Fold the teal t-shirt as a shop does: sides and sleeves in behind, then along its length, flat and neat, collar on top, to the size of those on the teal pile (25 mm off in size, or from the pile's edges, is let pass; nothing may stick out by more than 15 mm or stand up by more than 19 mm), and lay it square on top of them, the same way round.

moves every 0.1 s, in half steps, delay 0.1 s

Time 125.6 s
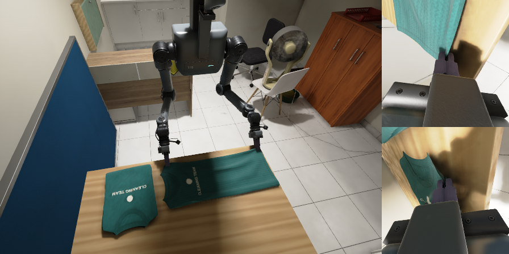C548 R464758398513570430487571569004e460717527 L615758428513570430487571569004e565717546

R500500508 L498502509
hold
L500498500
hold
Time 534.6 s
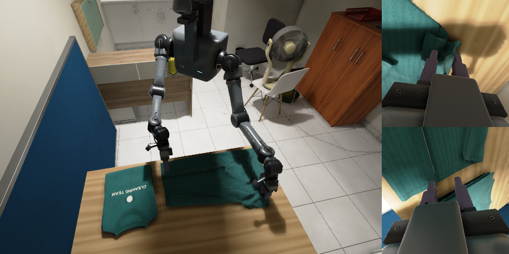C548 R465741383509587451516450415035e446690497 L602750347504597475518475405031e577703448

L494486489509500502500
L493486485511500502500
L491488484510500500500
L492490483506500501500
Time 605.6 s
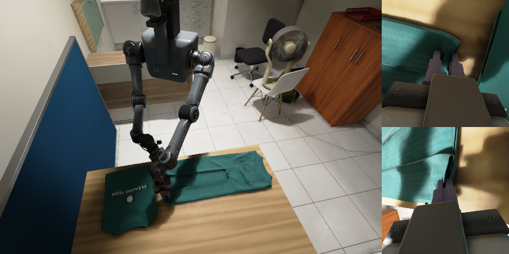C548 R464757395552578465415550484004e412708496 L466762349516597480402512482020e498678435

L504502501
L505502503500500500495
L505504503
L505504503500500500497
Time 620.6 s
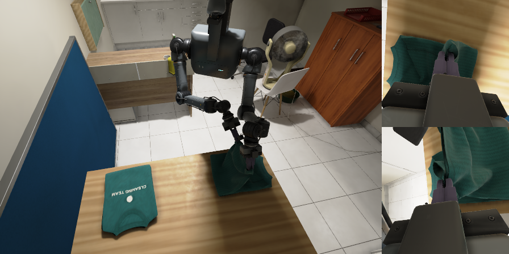C548 R569711411540564434410539483004e489707506 L576711366509589455402500482005e589703462

R481498496 L478500494 B497506503
R479498496 L476500495 B496507503
R476500495500502500500 L473500495500502500500 B496508504
R473500495 L471500496 B496509504
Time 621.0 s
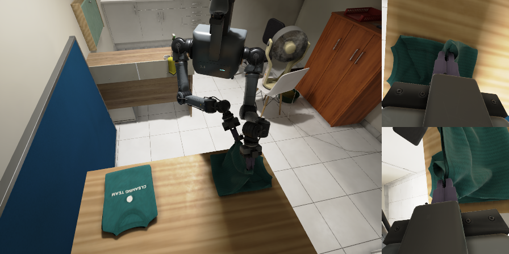C548 R569711411540564434410539483004e491708508 L576711366509589455402500482005e593702462

R471500496500502500500 L466500495500502500500 B495510504
R468500492500502500500 L466498493500502500500 B494511505
R466500495500502500500 L464500493 B494511505
R464500495500502500500 L462502493500504502500 B494511505
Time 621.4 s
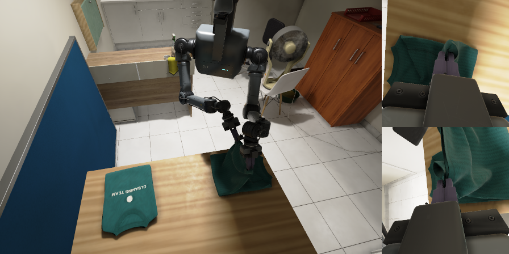C548 R569711411540564434410539483004e494710509 L576711366509589455402501482005e598700462

R462500492500502500500 L458498492 B494512506
R460500492500502500500 L454498493498502500500 B494513506
R460500492500504500500 L456500493498502500500 B493514506
R458500492 L455500491500504500500 B493514507
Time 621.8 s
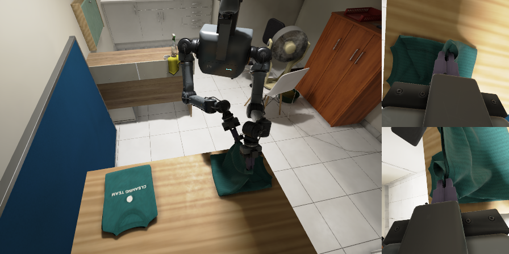C548 R569711411540564434410539483004e499711512 L576711366508589455402500482005e604698461

R458500494500502500500 L451500492 B492514507
R456500493500504500500 L449500492500502500500 B492514507
R456500493e489504504 L449500492500504500500 B492514507
R455500491500502500500 L451500492 B493515507
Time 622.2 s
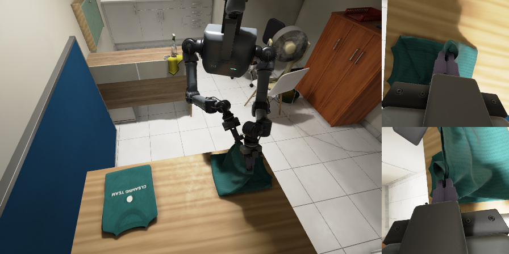C548 R569711411540564434410539484004e506713514 L576711366509589455402500482005e610694461

R453498489500502500500 L451498492500502500500 B493515507
R455500491500504500500 L451498490 B492515507
R456500493 L449500492500504502500 B492515507
R454500493500502500500 L450500494 B492514507
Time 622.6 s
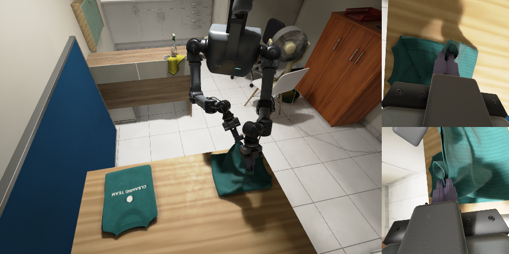C548 R570711411540564434410539483004e512714516 L577711366509589455402501481005e616689460

R455498491500502500500 L451500492498504500500 B493514506
R455498491500504500500 L451500492 B493514506
R460500492 L453500491500502500500e478468484 B493514506
R460502494500502500500 L456500493500502500500e478466484 B493513507
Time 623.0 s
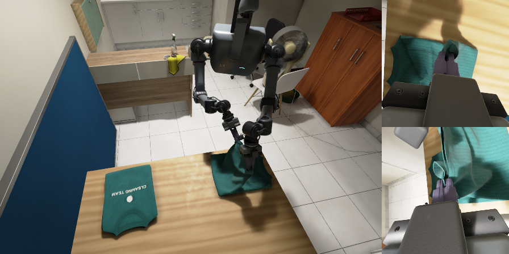C548 R569710411540564434410539483004e520714517 L576711366508589455402500482005e620684460

R460500494500502500500 L458498492500504500500 B493513506
R460500494500504500500 L458498492 B494513506
R464500493 L460500494 B494512506
R466500493 L462500493500502500500 B494511505
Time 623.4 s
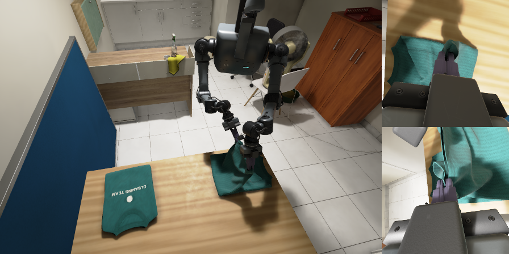C548 R570711411540564434410539483004e526714518 L577711366509589455402501482005e623677460

R468500494500502500500 L464498493 B494510505
R471500496 L466500495498502502500 B495509505
R473498495500502500500 L471500496 B496509504
R474500495 L473498495500502500500 B496508503
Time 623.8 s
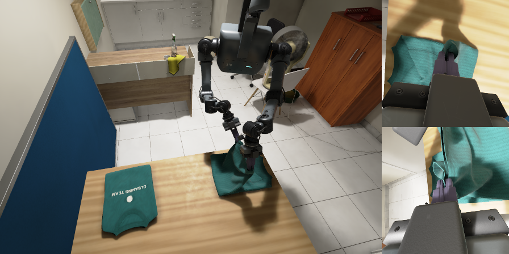C548 R570711411540564434410539483004e531714518 L577711366508589455402500482005e625672461

R478500494500502500500 L476498495 B496507503
R481500496 L479500496 B497506503
R483500497 L483500497500502500500 B497506503
R485498497 L485500495 B498505502
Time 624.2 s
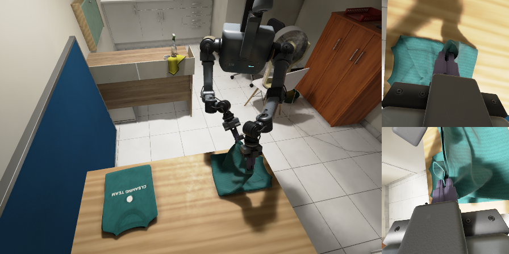C548 R570711411540564434410539483004e534714518 L577711366508589455402500482005e625667462

R491498498 L487500498 B498503501
R494500499 L492500500 B499502501
R494500501 L496500499
L500500498
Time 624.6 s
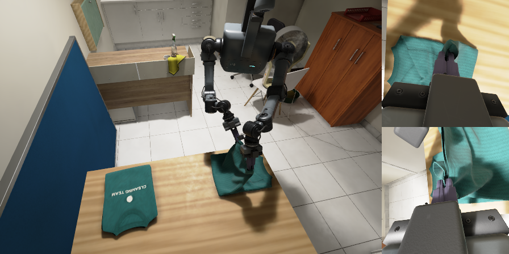C548 R570711411540564434410539483004e536713517 L577711366508589455402500482005e625665462

hold
hold
hold
hold
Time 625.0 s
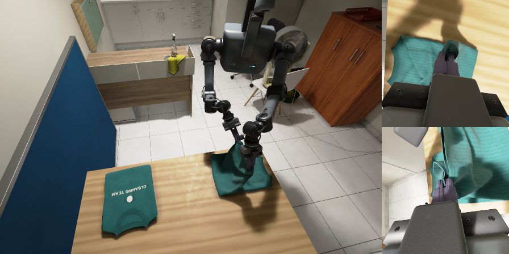C548 R570711411540564434410539483004e536713517 L577711366508589455402500482005e625664462

hold
hold
hold
R502502502 L504502501
R506506501500500502500 L508506500500500502500
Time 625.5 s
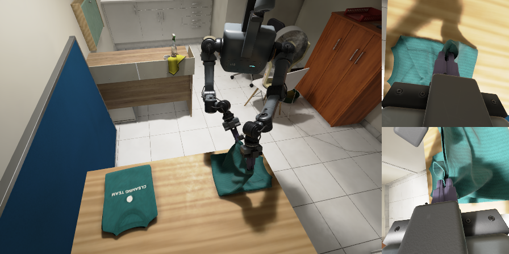C548 R570711411540564434410539483004e536713517 L577711366508589455402500482005e625664462

R513510502503500505500 L513510502503500504500
R519512502504500507500 L517512503503500505500
R523516503504498507500 L523516503504502507500
R528522507504498509500 L530522506504502509500
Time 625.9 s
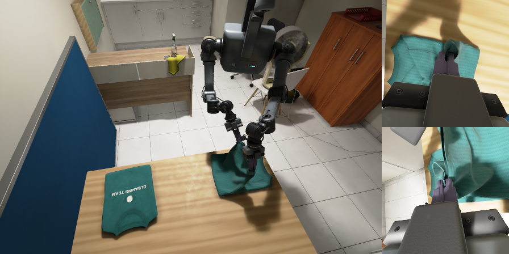C548 R573713411538567436408536483004e536714517 L580713366505590457402497482005e627667462

R532526508504498511500 L534526507504502511500
R534530507507498513500 L534528505504502511500
R534530505507498513500 L533530503504500511500
R534528505504500511500 L531530504504500511500
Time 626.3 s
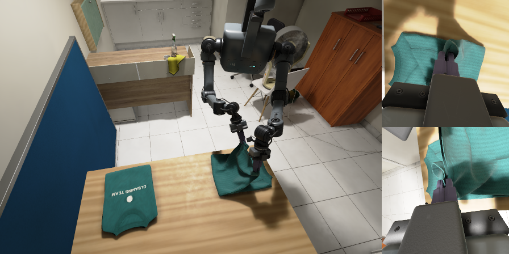C548 R580719413533573440406529483004e534713517 L587719368497592460402490484005e634676464

R532530506504500511500 L534532505506502511500
R532532506507498513500 L532532506507502513500
R532534506509498513500 L532532506504502511500
R534534505509500513500 L533534503504502511500
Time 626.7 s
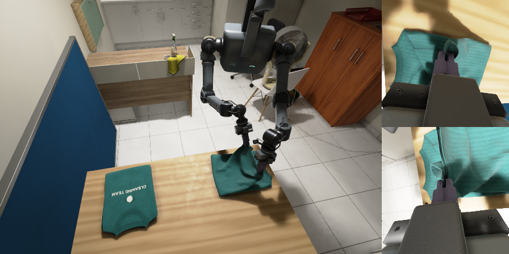C548 R588726414526578444403520484004e532712515 L595726369488593464403482484005e639681466

R532534506507500513500 L531536504504504511500
R529534504507500513500 L529536504504504511500
R527536505509500513500 L529536504504502511500
R529536504509500513500 L527536505504502509500
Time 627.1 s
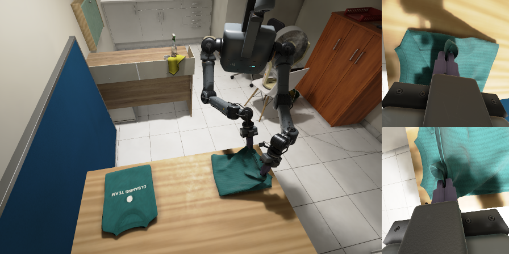C548 R594734415518584449402512485004e533709511 L602734370480592468405474485005e643686468

R527534505507498513500 L525536503504502509500
R523534503507498513500 L523536503504502511500
R521536504509500513500 L521534502504502511500
R521534504509500513500 L519534502504502509500
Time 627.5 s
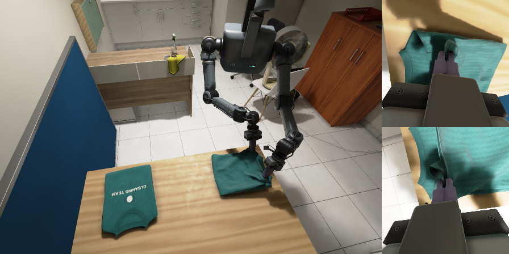C548 R600742416510588454401503485004e537706506 L607742370472592471407467486005e647687468

R517532503507500513500 L516530501502502510500
R513528502507500513500 L515528501502502510500
R511524502506502511500 L511522502504502507500
R509518502504502507500 L508516500503502505500
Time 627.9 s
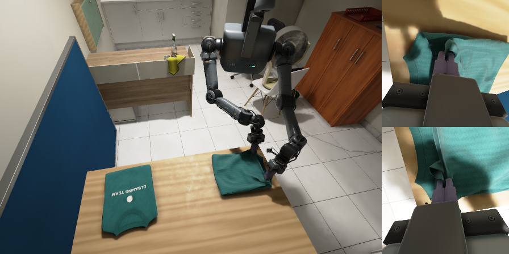C548 R604749416501591459401494485004e542702503 L611749371465590474409461487005e649687468

R504512501503500505500 L506512499
R502510502 L502508502500500502500
L500504502
hold
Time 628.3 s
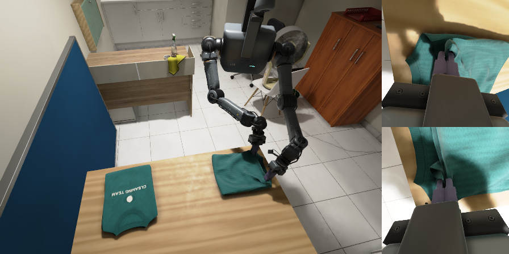C548 R605752416497592461402491485004e545700501 L612751371463589475410459487005e650685467

hold
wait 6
R502504500 L502504500
R504508501502500502500 L502508500500500498500
R504510501 L504510501501500496500
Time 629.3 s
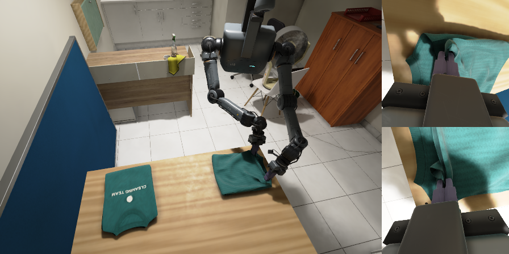C548 R605752416498592461402491485004e545700501 L612751371462589475410459487005e650685467

R504512501502500500500 L506512501501500496500
R504514501504500499500 L506514501501500496500
R504514501 L504514501501500496500
R504512501502502502500 L504512499
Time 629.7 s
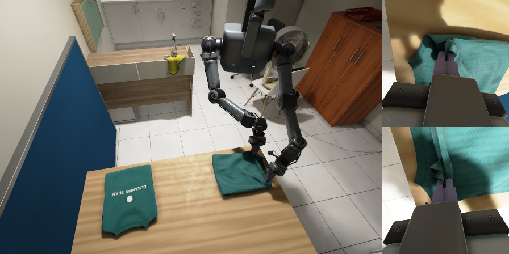C548 R606755417497593463402491485004e546700501 L613754371465591476409461487005e650685466

R504508501502500502514 L504508501500500498513
R507504503 L507504503
R511502504500500500532 L511502502500500500531
R515500503 L515500503
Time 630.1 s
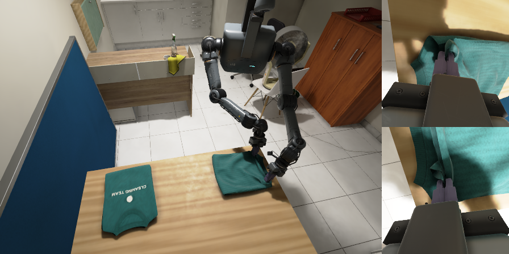C548 R607756417497593465402491485009e548699500 L614756371467591476408463487005e650685466

R517498503 L519498502
R513498503 L513498502
L506500501
R502500500 L502500502
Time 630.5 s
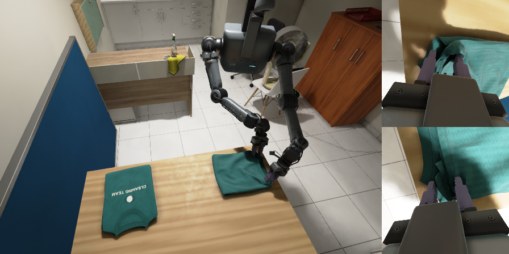C548 R610756418497593465402491485036e550698500 L617756372467591476408463487036e652686467

R502500500 L502500500500500498500
R507500503500500498500 L506500501502500498500
R509500504501500496500 L510500500502500498500
R511500506 L512500500
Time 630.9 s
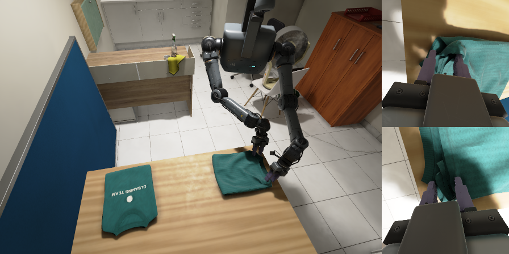C548 R611756418497593464402491485036e550698500 L618756372468592476408464486036e652686467

R514500507500500498500 L514500499499500496500
R516500509499500496500 L518500498501500496500
R516500509501500496500 L518500498501500496500
R518500511 L522498498e511490494
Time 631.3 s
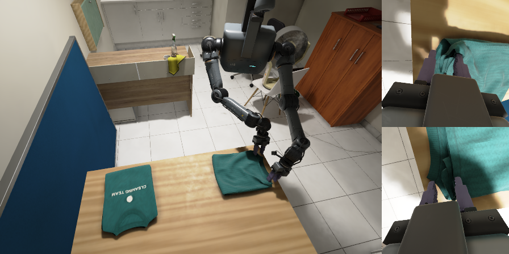C548 R614756419500594465401494485036e551699501 L621756372470592477407466486036e654685467

R521498514502500498500 L526498497502500498500e513488493
R526498515 L528498496e511492494
R523498514500500498500 L524498497500500498500e510496498
R514498509499500496500 L518496498499500496500
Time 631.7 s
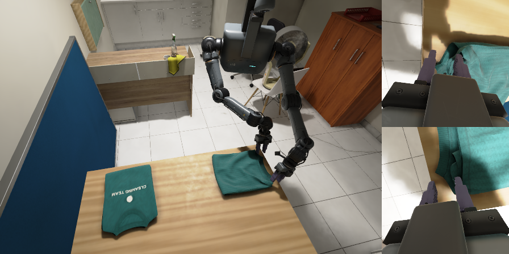C548 R619756422501594466401496485036e554699502 L626756371472593477406468486036e656684466

R507496507499500496497 L512496500
R503492504 L504492499
R502484500498500500496 L502484500498498498496
R500476500 L500476500
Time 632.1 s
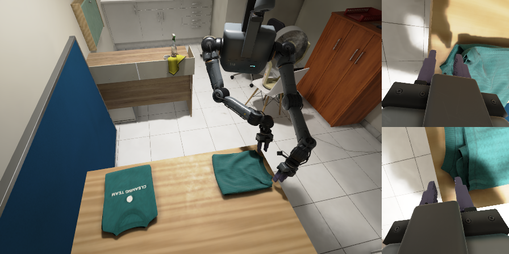C548 R621755424503594465401498485036e554699503 L629754370473594477406470486036e657683466

R498472500498500500500 L500474500498500500495
R500470500498500498500 L498470498498500500500
R500472498498500498496 L500470500498500498497
R496474499495500495500 L496474501497498496500
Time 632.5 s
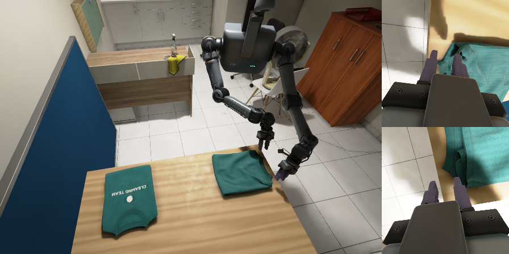C548 R621749424504593463401498485032e553700503 L629748370474593475406470486031e658685467

R492476500494500493497 L492478500496498493497
R482478500494500491500 L485480499498500490500
R475478497492500489500 L481478498498500490500
R469478496492500489500e464520512 L474476495498498490500
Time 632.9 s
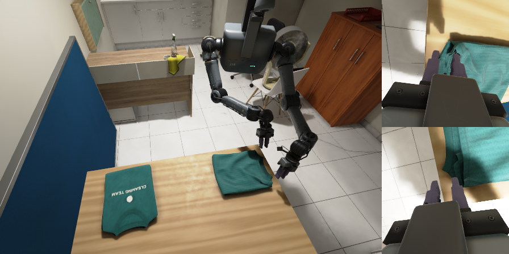C548 R619743424508591460401502485025e550703505 L628743370479594473404474486025e656687468

R462478495494500489496 L471480496498498490496
R462482495494500491500 L469482496498500492500
R467484497494500491500 L473484497498500492500
R475488497 L481490498
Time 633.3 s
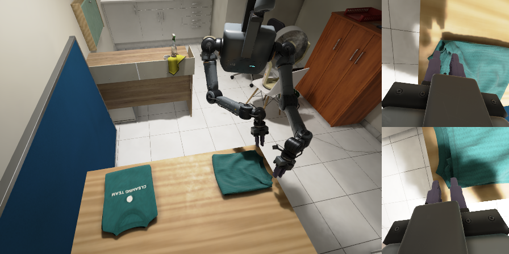C548 R611739423515588455402509485021e543707509 L621739370486595471403481486021e653686467

R484494499497502496500 L487494498499500496500
L496496499
R500500500500500500500
hold
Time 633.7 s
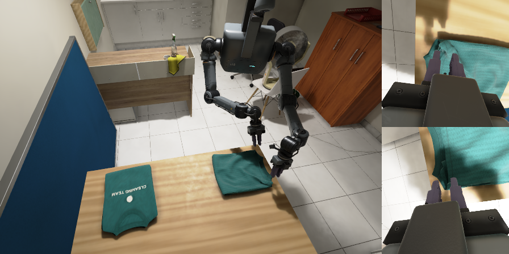C548 R607737423518586452402512485021e540709511 L618737369489595470402484486021e651685467

hold
B500499500
B503492501
B508479502
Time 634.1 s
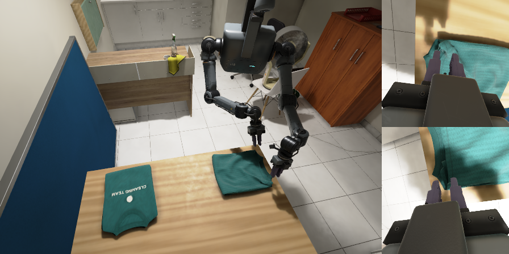C548 R607737422518586452402512485021e540709511 L618737369489595470402484486021e651685467

B513465502
B517455503
B519449504
B519448504
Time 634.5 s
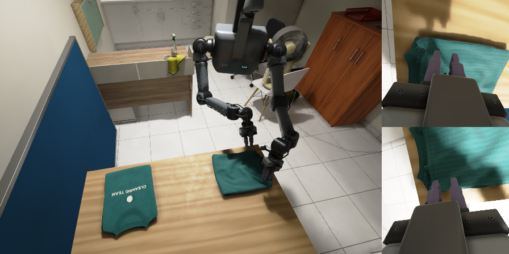C548 R591737419518586453402512484021e526709508 L602737366489595470403484485021e637685464

B518452504
B515460503
B510472502
B505487501
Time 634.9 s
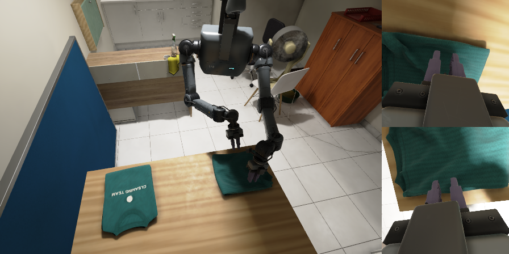C548 R571737415519586453402512483021e504709503 L583737362489595470403484484021e616685461

hold
hold
hold
hold
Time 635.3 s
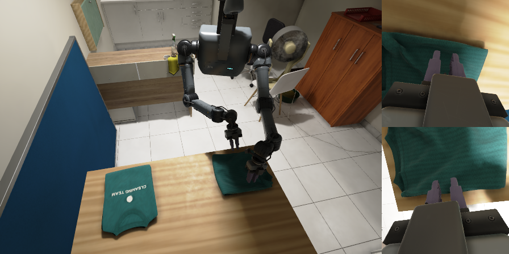C548 R571737415519586453402512483021e501709502 L583737362490595470403484483021e613685460

hold
hold
hold
hold
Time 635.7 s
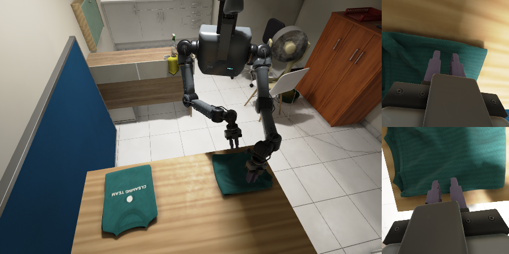C548 R570737415519586453402512483021e501709502 L582737362489595470403484484021e613685460

R500504500500500500495 L496504501500500500495
R500508498502500500500 L495508503
R497514496504500499500 L489516506500502498500
R497520496504498497500 L485522507498502498500
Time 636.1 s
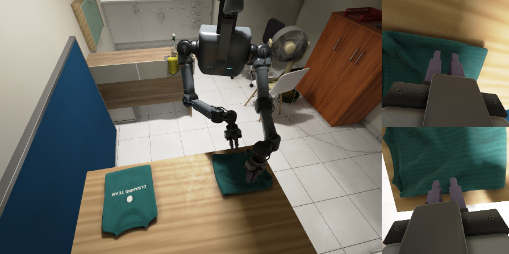C548 R570738414519587454402512483016e501709502 L581738362490595470403484484016e612686460

R499526496504498497495 L483528508498502498495
R497530496506498499500 L484530509498502498500
R499528494506498499497 L487530507498504498497
R499528496505500497500 L489530504498504498500
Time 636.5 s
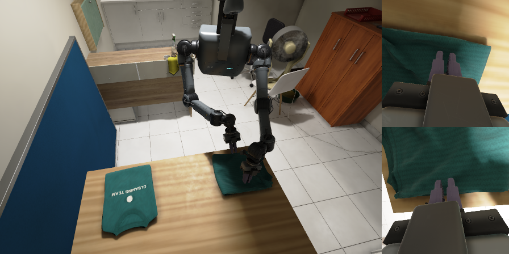C548 R569744414521588457403514482006e501709502 L578744364490594468402485486006e612689462

R500528498505500497497 L493530504498502498497
R498528498505498497500 L495530503498502498500
R500528498 L498530502
R500528500 L500528500
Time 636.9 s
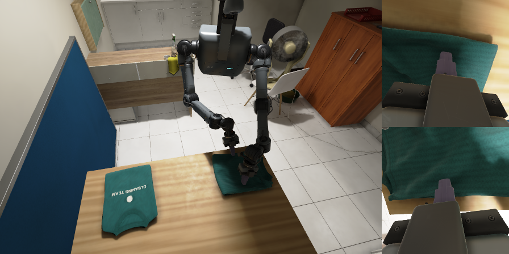C548 R569750413523589461403518482000e501709502 L576751365491594467402486488000e612690463

R500528500 L500526500
R500528500 L500526500
R500524500 L498524498
R498520500 L500522500
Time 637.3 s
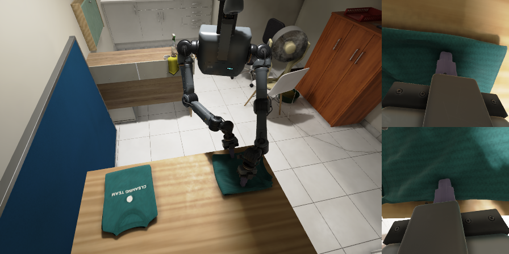C548 R569757413523589461403517482000e500709502 L576757365491594467402486488000e612691464

R498516500 L500514500
R500510500 L500510500
hold
hold
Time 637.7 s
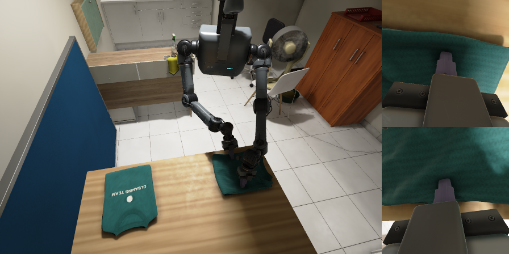C548 R569759413523589461403517482000e499709502 L576760364491594467402486488000e611690463

hold
L500504502
hold
R498502500500500502500 L502504502500498500500
R496502499498496502500 L502504500500496502500
R491502496499494504500 L506504499500492502500
R486502493499492506500 L507504496501490504500
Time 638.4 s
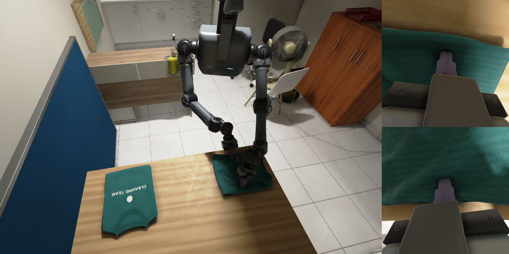C548 R569759412523589461403516480000e499709501 L576759364491594467402486486000e611690463

R482504489498488509500 L509504496501486504500
R479504486496484509500 L513504493501482504500
R476502484496482511500 L513504495503482505500
R474502483494482511500 L513504495503480505500
